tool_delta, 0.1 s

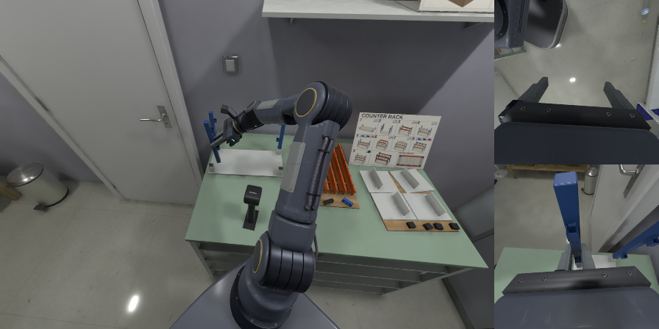R -134 539 603, -76 64 3, -2 -8 100, 16. L -396 490 -307, 0 100 0, -43 0 -91, 110. Base. Head -45 48. Camera 743, 0 75 66, 100 0 0

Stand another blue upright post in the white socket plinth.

R513506521498508510484 L500500500 E501500
